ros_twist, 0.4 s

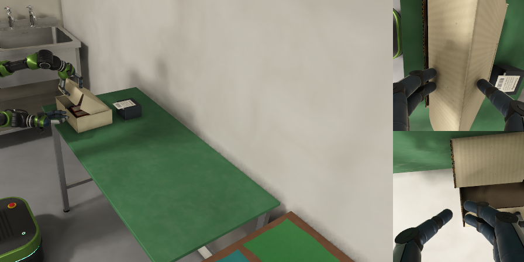R 454 -163 122, 100 6 -7, -6 100 -1, 17, tips 0 -18 145, 12 17 147, -12 16 147. L 563 -24 194, 29 2 -96, 96 6 29, 62, tips 0 37 146, 12 -41 147, -12 -41 147. Base. Camera -20 -1814 1071, 54 66 -52, 80 -59 9

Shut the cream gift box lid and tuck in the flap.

right_twist: {linear: {x: 0.000, y: 0.000, z: 0.000}, angular: {x: 0.00, y: 0.00, z: 0.00}}
right_gripper: {position: 0.017}
right_thumb: {thumb_x: 0.000, thumb_y: 0.000, thumb_z: 0.000}
right_index: {index_x: 0.000, index_y: 0.000, index_z: 0.000}
right_middle: {middle_x: 0.000, middle_y: 0.000, middle_z: 0.000}
left_twist: {linear: {x: -0.007, y: -0.001, z: -0.012}, angular: {x: 0.01, y: -0.15, z: -0.02}}
left_gripper: {position: 0.042}
left_thumb: {thumb_x: 0.000, thumb_y: -0.013, thumb_z: -0.003}
left_index: {index_x: 0.000, index_y: 0.012, index_z: -0.003}
left_middle: {middle_x: 0.000, middle_y: 0.012, middle_z: -0.003}
cmd_vel: {linear: {x: 0.000, y: 0.000}, angular: {z: 0.000}}
